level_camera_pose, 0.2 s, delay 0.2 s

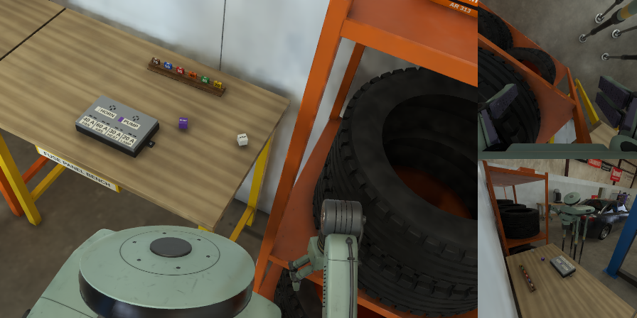R 282 1011 439, 8 100 -6, -98 7 -17, 120. Base. Camera 1234, 7 80 60, 100 -9 0
R571753360508600494402507483120 B500500500

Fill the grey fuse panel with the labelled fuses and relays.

R570753360508599494402507483120 B515553493
